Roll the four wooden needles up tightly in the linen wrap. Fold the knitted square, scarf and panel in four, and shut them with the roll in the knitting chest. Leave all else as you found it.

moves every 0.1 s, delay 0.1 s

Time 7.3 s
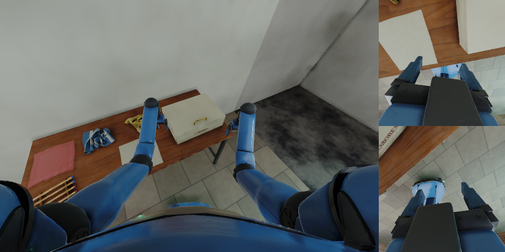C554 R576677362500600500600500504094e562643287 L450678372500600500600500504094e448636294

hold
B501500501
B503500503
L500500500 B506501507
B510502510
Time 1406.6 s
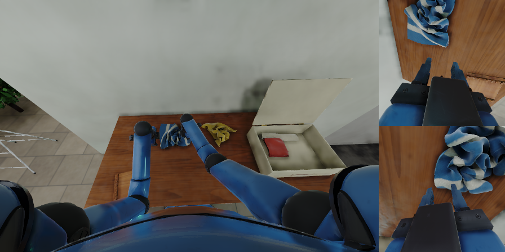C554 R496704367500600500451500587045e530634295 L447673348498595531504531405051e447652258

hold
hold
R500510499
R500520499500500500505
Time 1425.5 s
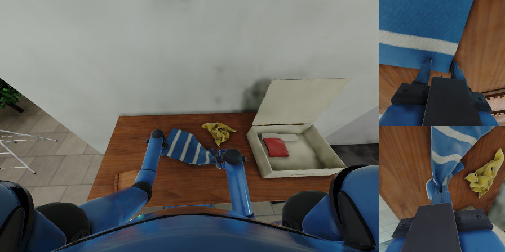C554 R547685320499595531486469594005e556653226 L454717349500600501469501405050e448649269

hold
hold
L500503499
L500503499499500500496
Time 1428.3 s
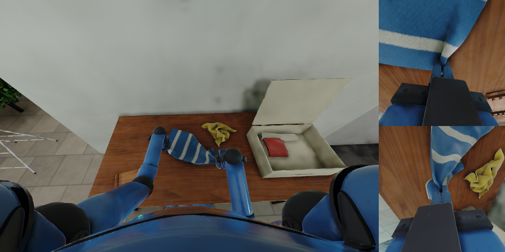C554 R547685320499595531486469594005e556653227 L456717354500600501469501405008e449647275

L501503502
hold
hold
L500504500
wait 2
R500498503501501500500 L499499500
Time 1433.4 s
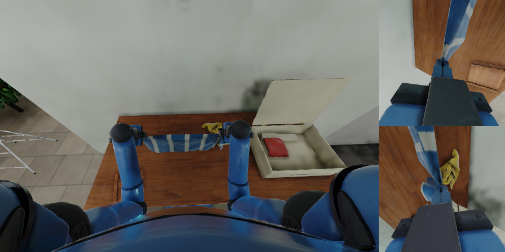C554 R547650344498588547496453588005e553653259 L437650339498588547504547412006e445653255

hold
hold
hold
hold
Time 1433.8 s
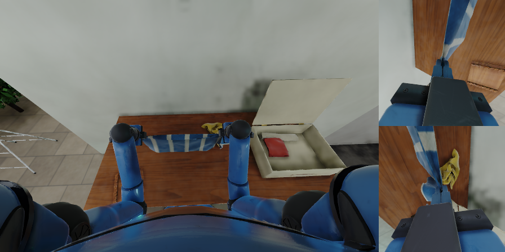C554 R547650344498588547496453588005e553653259 L437650339498588547504547412006e445653255

hold
hold
hold
hold
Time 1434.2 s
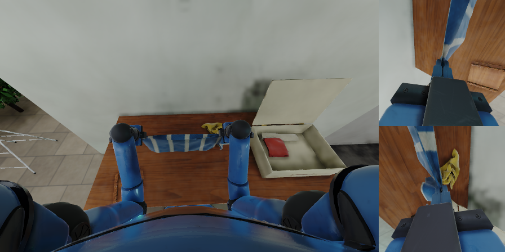C554 R547650344498588547496453588005e553653259 L437650339498588547504547412006e445653255

R500503502 L499503502
R500507504500500500500 L499507504
R500511505 L499511505
R500514505499500500500 L500514505499500500500
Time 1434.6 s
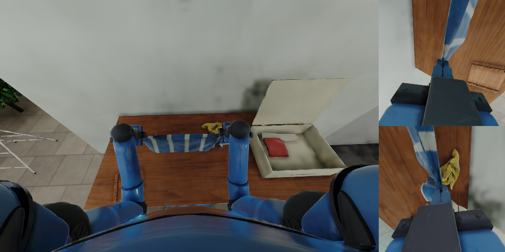C554 R547652345498588547496453588005e553653258 L437652341498588547504547412006e445653254

R501517501498500500500 L500517500498500500500
R501519495498501500500 L500519495497500500500
R501519490498501500500 L500519490497499500500
R501518487497500500500 L500518486497499500500
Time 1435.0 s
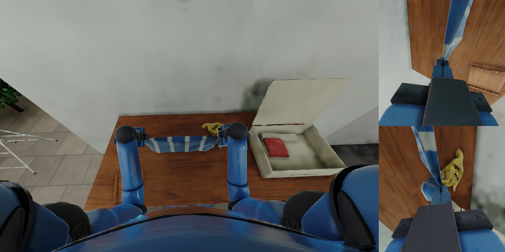C554 R547660344498590544496456590005e554654253 L437660340498590543504543410006e445654249

R501516485497500500500 L500517485497500500500
R501516484496500500500 L500516484496500500500
R501516484496500500500 L500516484496500500500
R501516484496500500500 L501516485496500500500
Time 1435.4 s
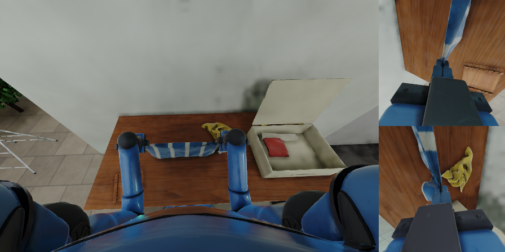C554 R548668338498592539496461592005e554654246 L437668334498592538504538408006e446654242

R501516484496501499500 L501516484496500500500
R501516483495501499500 L500515483496500500500
R501516483495500500500 L500515483496500500500
R501516484496500500500 L500516484496500500500
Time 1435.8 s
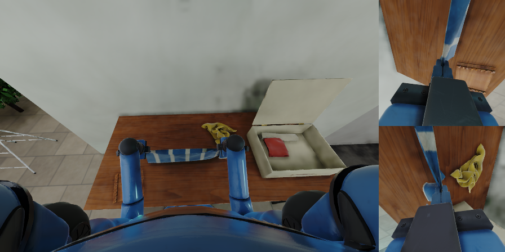C554 R548675331499594533496467594005e555654239 L437675327498594533504533406006e447654235

R501516484496500500500 L500516484496500500500
R501516484496500500500 L501516484496500500500
R501516484495500500500 L501516484496500500500
R501515484495500500500 L500516484495500500500
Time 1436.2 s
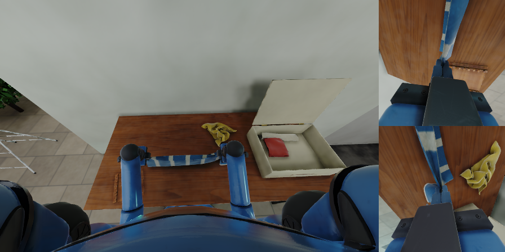C554 R548681325499596528496472596005e555654234 L438681320499596528504528404006e448654230

R501516483496500499500 L500516484495499500500
R501516484496500499500 L500515484496499500500
R501516484496500500500 L501515483496500500500
R501515484496500500500 L501516483496500499500
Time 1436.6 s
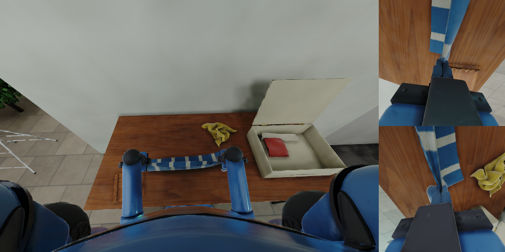C554 R549689317499598521495478598005e556653227 L438689312499598521505521402006e449653223

R501515483496500500500 L500516484496500499500
R501515483496500500500 L500515484497500500500
R501516483496500500500 L501515484497500500500
R501516484496500499500 L501515483496500500500
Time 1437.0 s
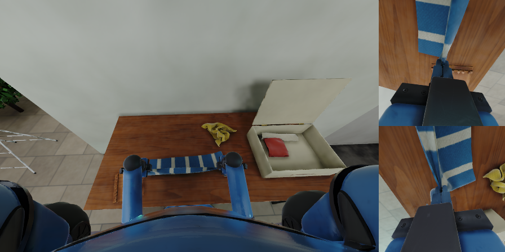C554 R549696310499599516495484599005e556651221 L438696305500599516505516401006e450652217

R501515483496500499500 L500515483496500500500
R501515483496500500500 L500515483496500500500
R501515483496500500500 L500515483497500500500
R501515484497500500500 L501515484497500500500
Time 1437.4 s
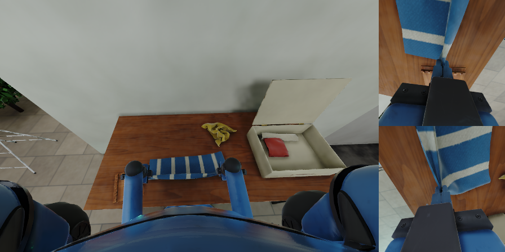C554 R549703302499599511495489599005e556650216 L439703298500600510505510401006e450650212

R501517489497500500500 L501517489496500500500
R501518495497500500500 L500519495497500500500
R500518501497500499500 L499518501498500500500
R500516505497500499500 L499516505498500500500
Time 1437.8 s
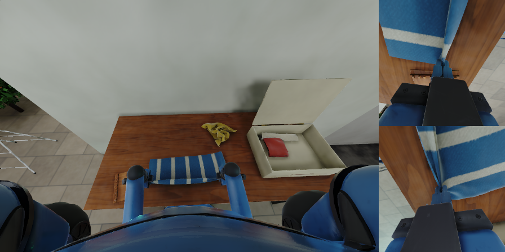C554 R550711299499600506495494600005e557650216 L439711294500600506505506400006e450650212

R500512506 L500512506498500500500
R500508504 L500508504
R500504502 L500504502
hold
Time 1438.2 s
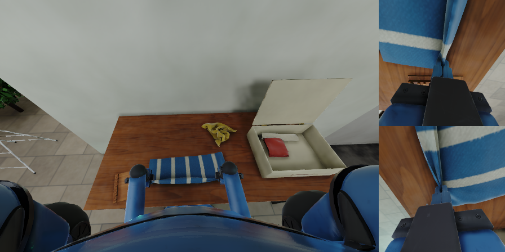C554 R550716300500600504495496600005e556651218 L439716296500600504505503400006e450651215

hold
R500501500
hold
hold
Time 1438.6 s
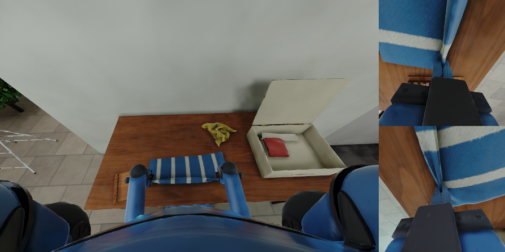C554 R550716301500600505495495600005e556651219 L439716296500600504505504400006e450651215

R500500496499500500511 L499501496500500500510
R501500493499500500529 L500501493500500500528
R501501491 L500501491
R501501490500500500540 L500500490500500500540
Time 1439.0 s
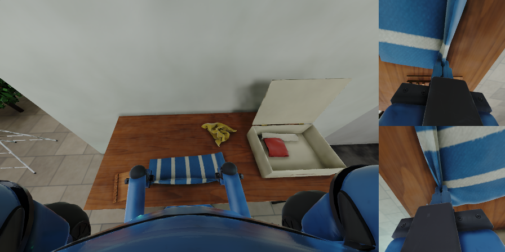C554 R550716299500600504495496600005e556650216 L439716294500600504505504400007e450650213

R500499490499500500540 L500499490500500500538
R500497492500500500539 L501497491500500500528
R500491495500500500500 L500492494
R500485496 L500486497
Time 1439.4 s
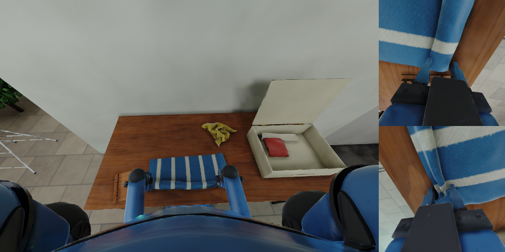C554 R550715295500600504495496600045e557649214 L439715291500600504505504400056e451649210

R500480499 L500480499
R500478500 L500478499
R500486500 L500486500
L500495500
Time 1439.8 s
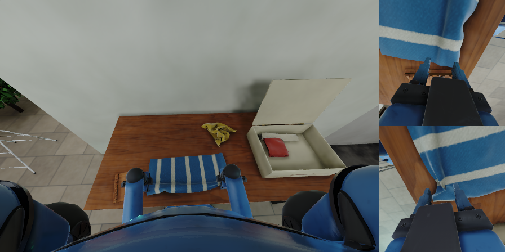C554 R550706294500600504495496600056e557649212 L439707290500600504505504400056e451649208

R500500500
hold
hold
hold
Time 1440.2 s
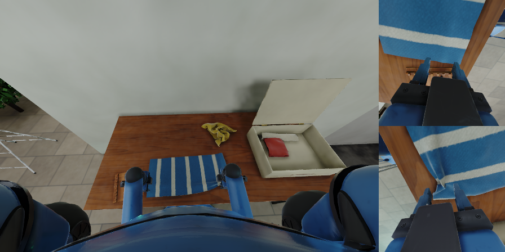C554 R550706294500600504495496600056e557649212 L439706290500600504505504400056e451649208

R498496506501498500500 L504495500500498500500
R496492513501496500497 L508490499501495500497
R494489520501494500500 L513487498502492500500
R492487526502492500500 L517485498502489499500
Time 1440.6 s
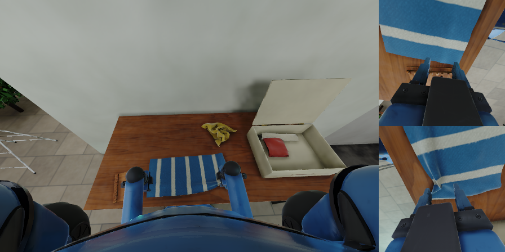C554 R549704298500600505491495599056e557650215 L441703289500600505510505401056e450649208

R488486531502489499500 L521487497502487499500
R484488533501487499500 L523491497502486499500
R481492533501485499500 L524495496501485499500
R480496531501485499500 L524498496500485498500
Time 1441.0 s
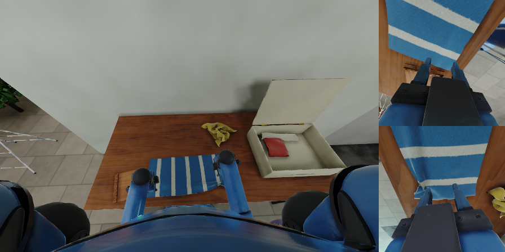C554 R542698313500600507471493595053e556654232 L452698288499600508533508406053e441647204

R479498530501485499500 L524499496500485498500
R479498529501484499500 L525498496501485498500
R479498526501484499500 L524498497501485498500
R480498522501484499500 L523499498500485498500
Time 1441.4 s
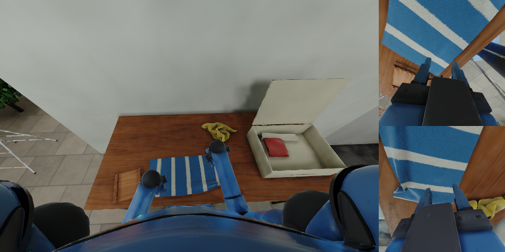C554 R532698326500600508449493585053e554654246 L463697286499600509554508416053e434648207

R480499518501485499500 L523500499500485498500
R480499516500485499500 L523500500500486498500
R481499514500484499500 L523500500500486498500
R481500513500484499500 L522500500500485498500
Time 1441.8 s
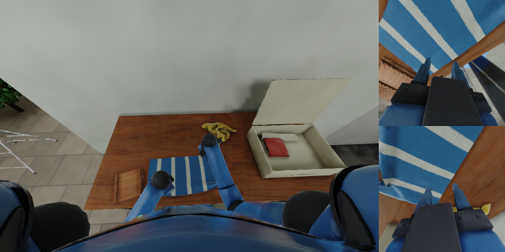C554 R524697333500600509430494571053e550654254 L473698286499600509571507430053e430649214

R483500511500486499500 L520500500500486498500
R485499510500488500500 L518499500500488498500
R488499508501490500500 L514499500499491499500
R491500505501493500500 L511500500499494499500
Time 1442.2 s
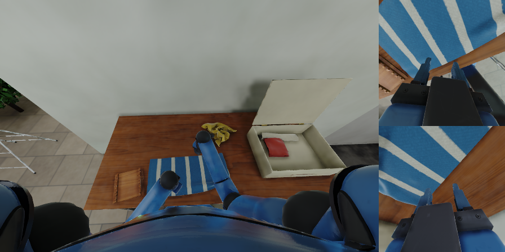C554 R517697338500600509417495556053e548653260 L481697286499600509583506444053e431651220

R496500502500496500500 L506500500500497499500
hold
hold
L500500499500500500500
hold
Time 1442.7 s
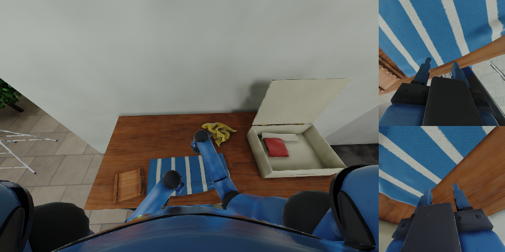C554 R516697338499600509415495553053e547653261 L482697286500600509584505447053e431651221

hold
hold
B497495500
B492485500
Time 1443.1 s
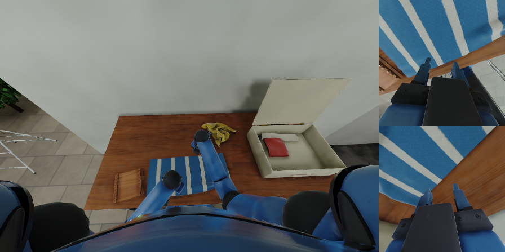C554 R516697338500600509415495553053e548652260 L483698286500600509584505447053e432651220

L501499499 B487475501
B483468501
B480464500
B480463500
